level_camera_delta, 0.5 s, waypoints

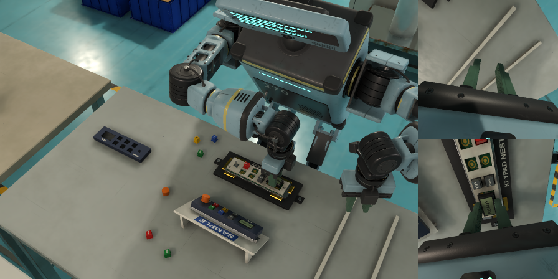R 160 991 729, 0 100 1, 54 0 84, 25. L 341 913 580, 0 100 1, 100 0 -6, 30. Base. Camera 1042, -2 75 66, 100 3 0

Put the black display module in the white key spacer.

R500511499500500500494 L500500500
